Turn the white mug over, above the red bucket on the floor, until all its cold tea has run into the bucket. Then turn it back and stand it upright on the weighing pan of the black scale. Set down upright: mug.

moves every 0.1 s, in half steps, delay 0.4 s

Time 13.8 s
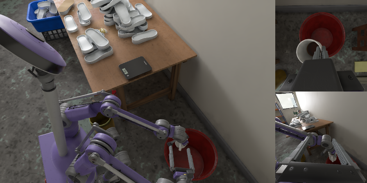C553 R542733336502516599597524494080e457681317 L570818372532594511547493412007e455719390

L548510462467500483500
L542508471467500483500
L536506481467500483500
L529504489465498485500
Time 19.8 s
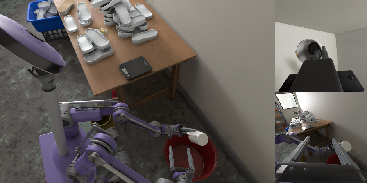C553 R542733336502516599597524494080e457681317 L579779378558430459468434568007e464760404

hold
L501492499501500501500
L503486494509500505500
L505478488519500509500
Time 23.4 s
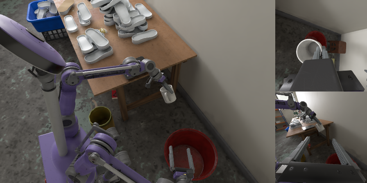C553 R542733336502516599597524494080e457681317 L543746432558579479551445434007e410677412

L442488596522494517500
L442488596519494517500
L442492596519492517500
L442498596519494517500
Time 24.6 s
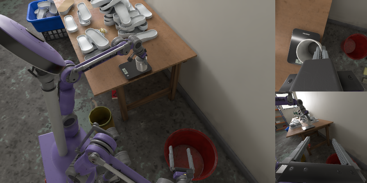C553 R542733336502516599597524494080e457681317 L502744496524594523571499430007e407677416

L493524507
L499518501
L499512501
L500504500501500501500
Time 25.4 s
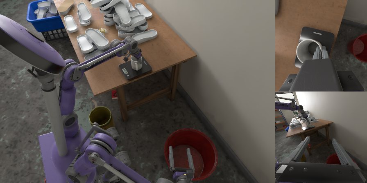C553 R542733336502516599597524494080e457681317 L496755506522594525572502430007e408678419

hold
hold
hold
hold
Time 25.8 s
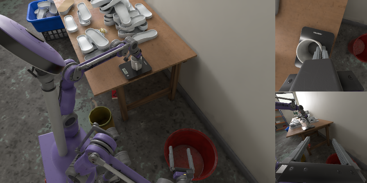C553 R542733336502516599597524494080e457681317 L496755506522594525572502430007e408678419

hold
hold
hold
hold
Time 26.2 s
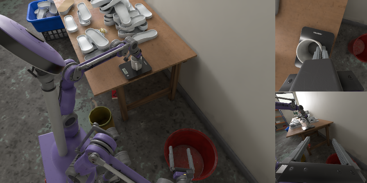C553 R542733336502516599597524494080e457681317 L496755506522594525572502430007e408678419

hold
hold
hold
hold
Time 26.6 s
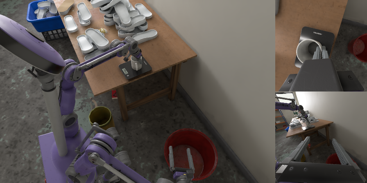C553 R542733336502516599597524494080e457681317 L496755506522594525572502430007e408678419

hold
hold
hold
hold
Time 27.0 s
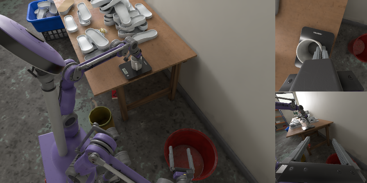C553 R542733336502516599597524494080e457681317 L496755506522594525572502430007e408678419

hold
L500504500501500499529
hold
hold
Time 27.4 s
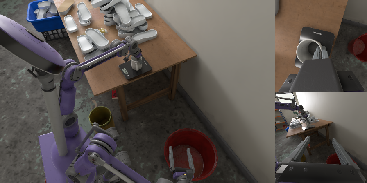C553 R542733336502516599597524494080e457681317 L496755506522594525572502430007e408678419

hold
hold
hold
L500496500
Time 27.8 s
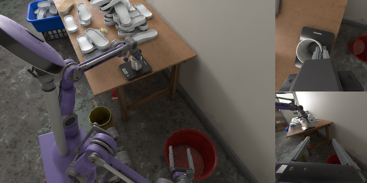C553 R542733336502516599597524494080e457681317 L496755506522594526572502430025e408678419

L497484497
L492466490500500500509
L483442480
L472424469500500500526
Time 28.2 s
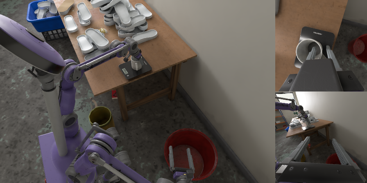C553 R542733336502516599597524494080e457681317 L496755506522594526572502430036e408678419

L458422457
L448430447500500500521
L442444442
L443456443
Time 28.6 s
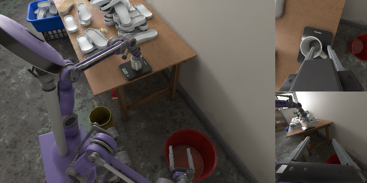C553 R542733336502516599597524494080e457681317 L493746503522594526572502430052e405676416

L458468457
L473480473
hold
L497500497
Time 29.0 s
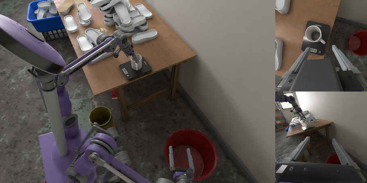C553 R542733336502516599597524494080e457681317 L482731491522594526572502431080e394672405

hold
L500500500
hold
hold
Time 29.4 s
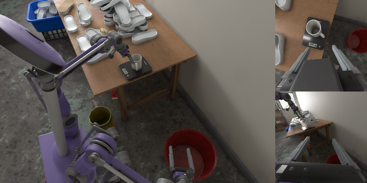C553 R542733336502516599597524494080e457681317 L477728486522594526572502431080e388671399

hold
hold
hold
hold
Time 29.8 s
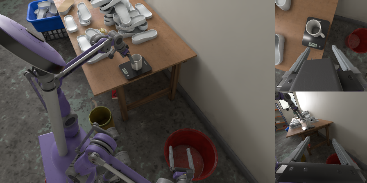C553 R542733336502516599597524494080e457681317 L477728486522594526572502431080e388671399

hold
hold
hold
hold
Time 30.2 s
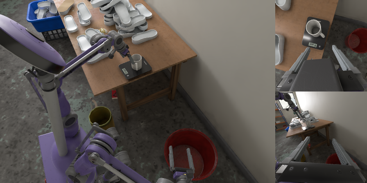C553 R542733336502516599597524494080e457681317 L477728486522594526572502431080e388671399

hold
hold
hold
hold
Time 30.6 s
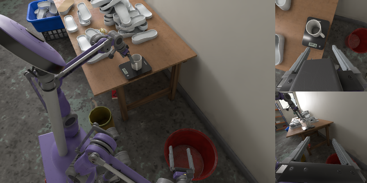C553 R542733336502516599597524494080e457681317 L477728486522594526572502431080e388671399

hold
hold
hold
hold
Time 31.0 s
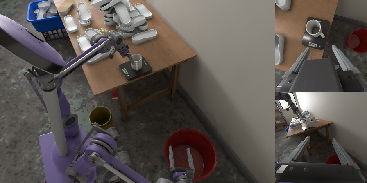C553 R542733336502516599597524494080e457681317 L477728486522594526572502431080e388671399

hold
hold
hold
hold
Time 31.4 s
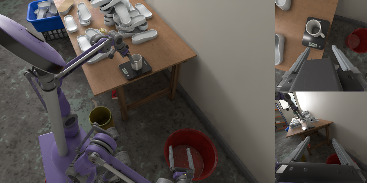C553 R542733336502516599597524494080e457681317 L477728486522594526572502431080e388671399

hold
hold
hold
hold
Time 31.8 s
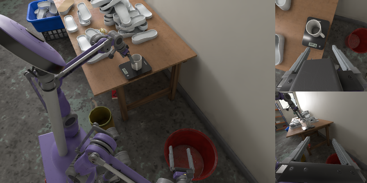C553 R542733336502516599597524494080e457681317 L477728486522594526572502431080e388671399

hold
hold
hold
hold
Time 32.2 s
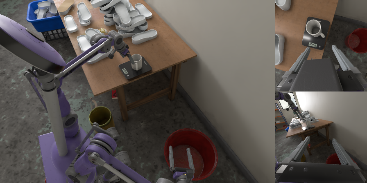C553 R542733336502516599597524494080e457681317 L477728486522594526572502431080e388671399

hold
hold
hold
hold
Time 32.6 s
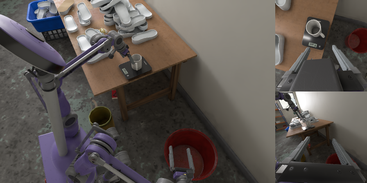C553 R542733336502516599597524494080e457681317 L477728486522594526572502431080e388671399

hold
hold
hold
hold
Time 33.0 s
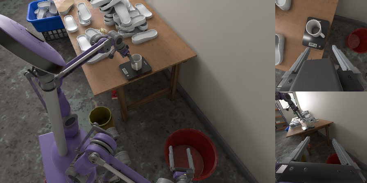C553 R542733336502516599597524494080e457681317 L477728486522594526572502431080e388671399

hold
hold
hold
hold
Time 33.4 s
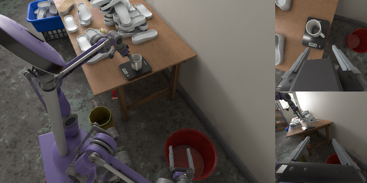C553 R542733336502516599597524494080e457681317 L477728486522594526572502431080e388671399

hold
hold
hold
hold
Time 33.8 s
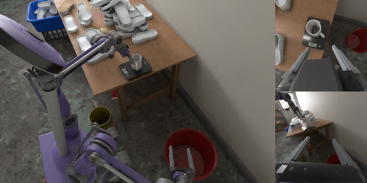C553 R542733336502516599597524494080e457681317 L477728486522594526572502431080e388671399

hold
hold
hold
hold
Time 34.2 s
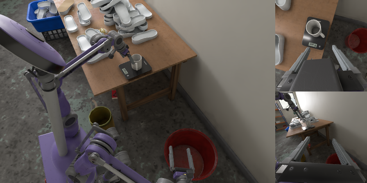C553 R542733336502516599597524494080e457681317 L477728486522594526572502431080e388671399

hold
hold
hold
hold
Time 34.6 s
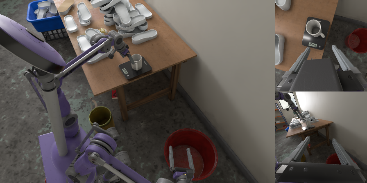C553 R542733336502516599597524494080e457681317 L477728486522594526572502431080e388671399

hold
hold
hold
hold
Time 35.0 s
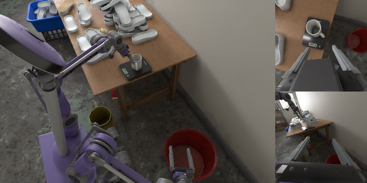C553 R542733336502516599597524494080e457681317 L477728486522594526572502431080e388671399

done
